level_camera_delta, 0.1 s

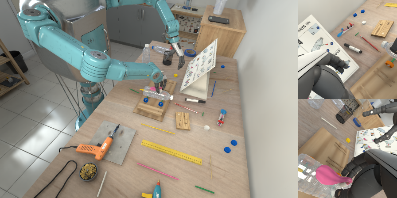R 112 616 685, 11 99 -4, 55 -3 83, 30, tips 15 24 125, 24 69 125, 7 70 125. L 191 537 858, -26 96 -2, -85 -22 48, 94, tips 16 7 124, 21 -101 126, 4 -101 126. Base. Camera 1471, 5 72 70, 100 -7 0

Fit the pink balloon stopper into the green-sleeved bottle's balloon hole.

R500489500500500500499t500500500i500500500m500500500 L500500500500500500501t500500500i500500500m500501500
